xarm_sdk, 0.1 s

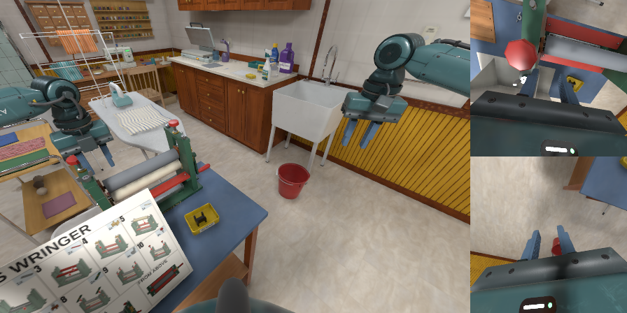R 518 -320 352, -1 1 -100, 27 96 1, 34. L 509 376 280, 0 0 -100, 69 -72 0, 40. Base. Camera 116 -1 622, 78 -1 -62, -1 -100 0
right.set_servo_cartesian([518.4, -320.2, 352.2, 179.6, -0.4, 164.6])
right.set_gripper_position(261)
left.set_servo_cartesian([509.5, 375.7, 279.9, -179.9, -0.1, 44.0])
left.set_gripper_position(308)
base.move(0.0, 0.0, 0.0)

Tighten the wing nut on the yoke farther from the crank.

right.set_servo_cartesian([518.0, -320.0, 352.5, 179.6, -0.4, 164.6])
left.set_servo_cartesian([489.3, 355.8, 279.9, -180.0, -0.2, 44.0])
